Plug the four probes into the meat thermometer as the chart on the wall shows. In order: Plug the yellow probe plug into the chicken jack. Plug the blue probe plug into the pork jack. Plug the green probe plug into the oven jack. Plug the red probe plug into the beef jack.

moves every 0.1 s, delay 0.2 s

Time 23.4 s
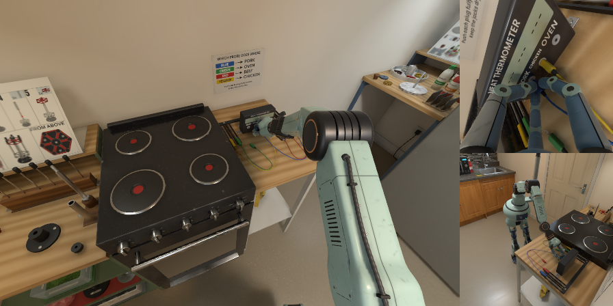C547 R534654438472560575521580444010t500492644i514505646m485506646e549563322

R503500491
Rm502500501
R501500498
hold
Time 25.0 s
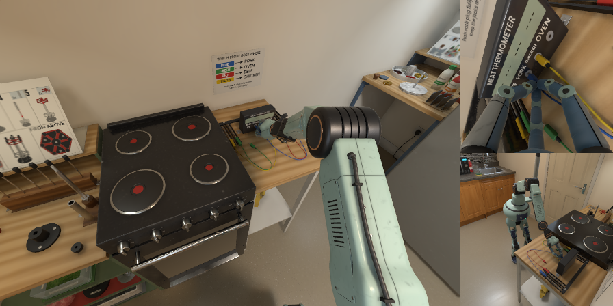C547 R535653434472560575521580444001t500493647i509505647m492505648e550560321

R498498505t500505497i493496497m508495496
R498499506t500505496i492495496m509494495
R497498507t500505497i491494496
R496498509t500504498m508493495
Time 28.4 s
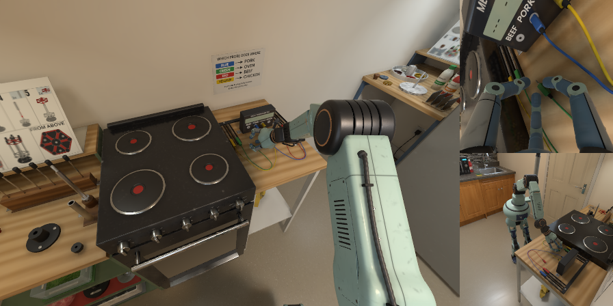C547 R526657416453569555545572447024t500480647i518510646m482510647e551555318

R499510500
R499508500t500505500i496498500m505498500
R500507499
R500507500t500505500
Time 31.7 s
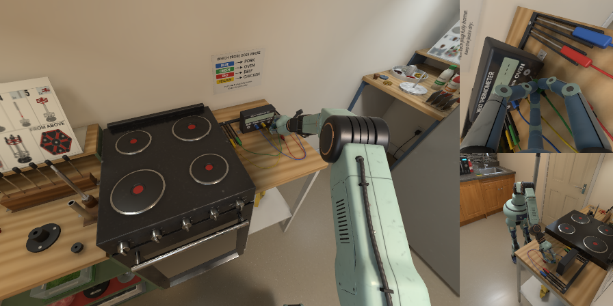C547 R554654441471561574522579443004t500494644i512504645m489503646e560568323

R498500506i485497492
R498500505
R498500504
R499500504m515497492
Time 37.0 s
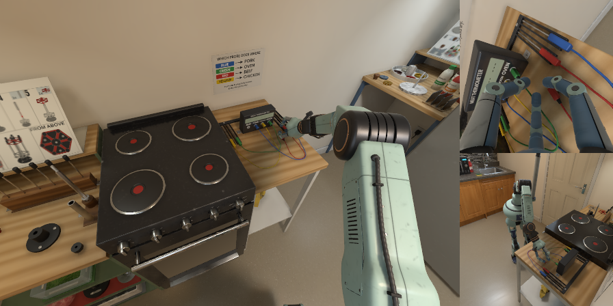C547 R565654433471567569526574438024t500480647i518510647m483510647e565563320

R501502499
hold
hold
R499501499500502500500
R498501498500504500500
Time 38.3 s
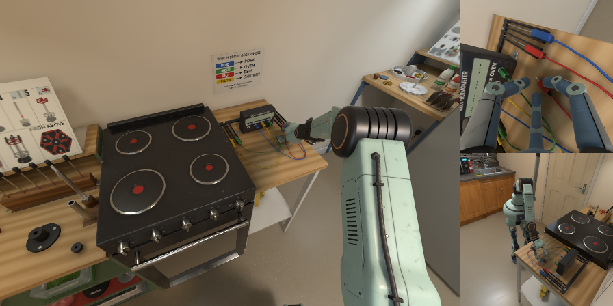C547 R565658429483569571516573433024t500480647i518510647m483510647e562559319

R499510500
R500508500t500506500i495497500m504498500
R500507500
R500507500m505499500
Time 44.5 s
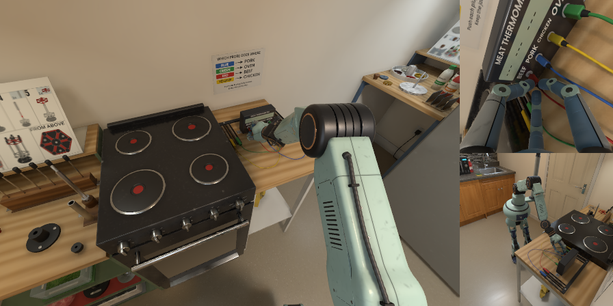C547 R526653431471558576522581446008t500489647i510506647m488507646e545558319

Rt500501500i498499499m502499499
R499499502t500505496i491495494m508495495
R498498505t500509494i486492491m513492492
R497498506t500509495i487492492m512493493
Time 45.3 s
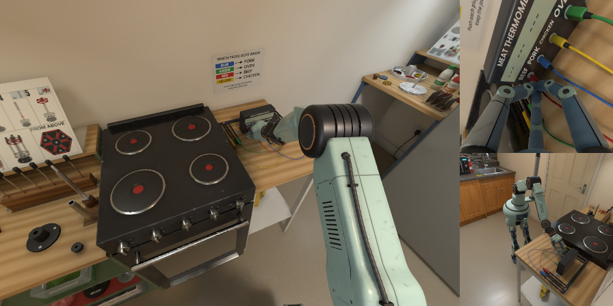C547 R525653432471559576522581446000t500495645i507506647m492506646e545558320

hold
Rt500501499i494494496m505496498
hold
R497500506
R499500501t500498500i498496498m501497499
R501499495t500490501i505500499m495501500
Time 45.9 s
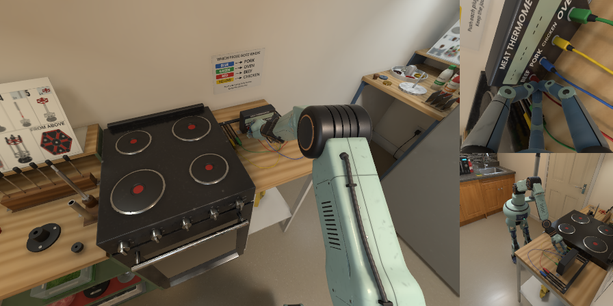C547 R525652433471559575522581445001t500495646i507507648m492507647e545559321

R505493488t500486501i510503499m491504500
R509486481t500494500i505502499m496502500
R515480476499499500500t500487500i512507500m489506500
R520477473497499499500t500478500i519511500m481511500
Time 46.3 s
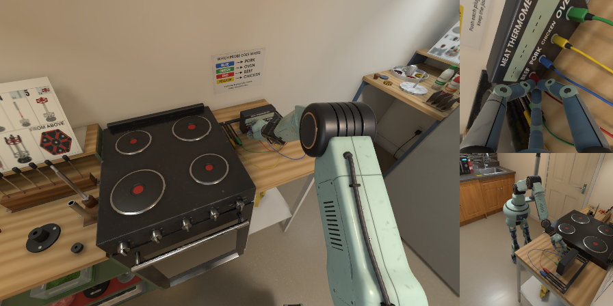C547 R526651430471558576522581446009t500487647i510506646m489507646e546555318

R526475471495500498500i519511500
R530476470494500498500
R529478472494499498500
R525482477494499498500
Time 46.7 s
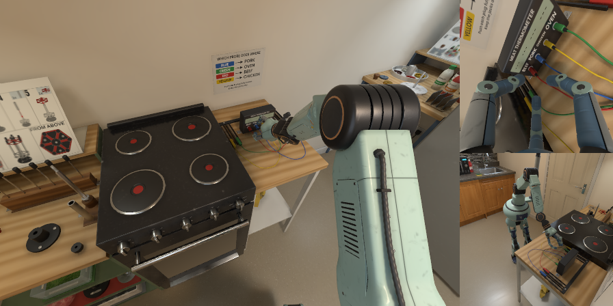C547 R534641419471561574523579443048t500466647i527516647m473516647e550542310

R520486482
R515490486497500499500
R508495492
hold
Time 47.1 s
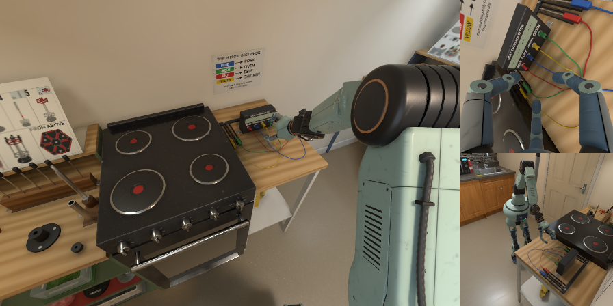C547 R546633408472566569525575438060t500462647i533519646m467519646e554532301

hold
hold
hold
hold
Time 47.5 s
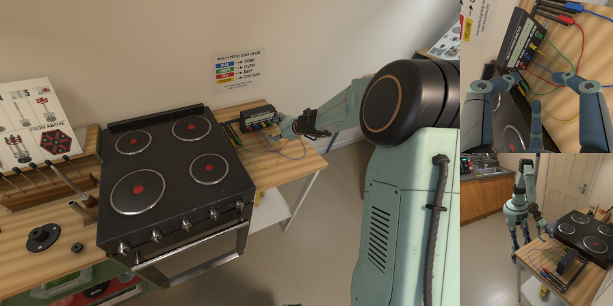C547 R548631406473568568525573437060t500462647i533519646m467519646e555531299

hold
hold
hold
hold
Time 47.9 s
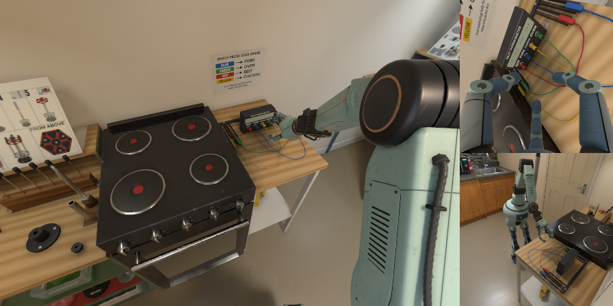C547 R548631406473568568525573437060t500462647i533519646m467519646e555531299

hold
hold
hold
hold
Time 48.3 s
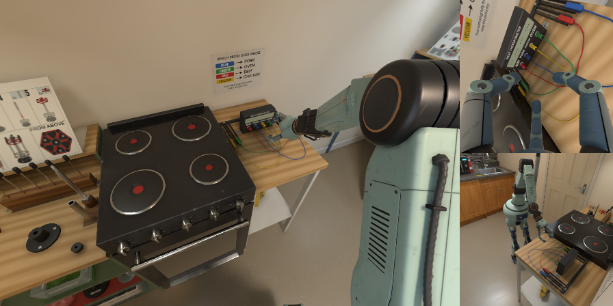C547 R548632406473568568525573437060t500462647i533519646m467519646e555531300

done
